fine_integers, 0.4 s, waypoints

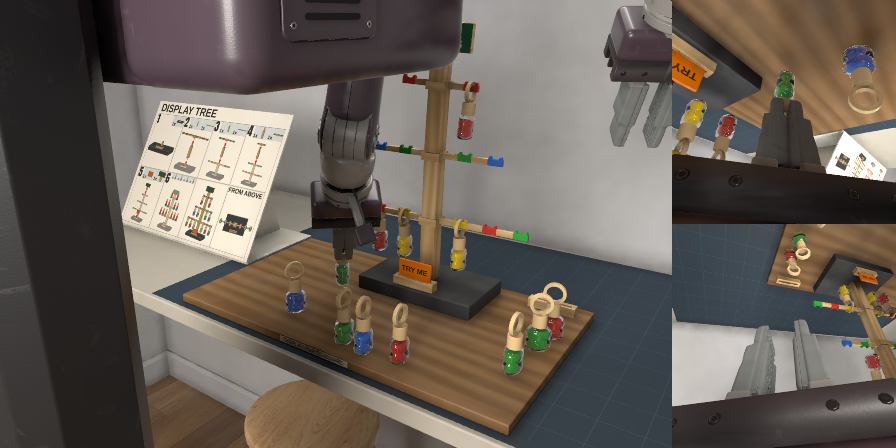R 357 -284 327, 43 26 -86, -49 87 2, 21. L 356 93 112, 37 33 -87, -67 74 0, 4. Base. Camera -295 -415 432, 74 59 -32, 62 -78 -1
35698,-28379,32688,-6549,25451,2065,2132,35620,9319,11173,-9459,24673,2546,446,0,0,0

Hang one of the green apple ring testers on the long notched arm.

35727,-28346,32697,-6545,25452,2052,2132,38567,14996,12946,-4842,25834,1327,46,13,6,1
